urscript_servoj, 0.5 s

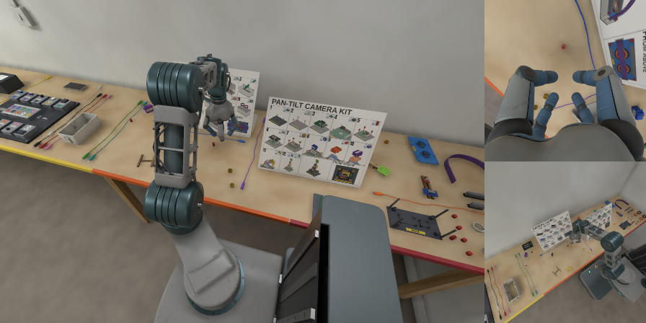R joints 41 44 27 92 0 62 75, 222 -524 116, 0 1 -100, -94 -34 0, 44, tips 0 -31 157, 32 0 157, 0 31 157, -32 0 157. Torso joints 553. Base. Head -74 50. Camera -39 89 720, 17 -61 -77, -96 -27 0
servoj([0.7186, 0.7616, 0.4681, 1.6010, 0.0046, 1.0828, 1.3068])
rq_move(185)
set_thumb([0.000, -0.031, 0.157])
set_index([0.032, 0.000, 0.157])
set_middle([0.000, 0.031, 0.157])
set_ring([-0.032, 0.000, 0.157])
set_torso([0.553])
set_base([0.000, 0.000, 0.0000])
set_head([-1.2987, 0.8783])

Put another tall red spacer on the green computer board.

servoj([0.7177, 0.6896, 0.6152, 1.5466, 0.0013, 0.9803, 1.2206])
set_middle([0.000, 0.032, 0.157])
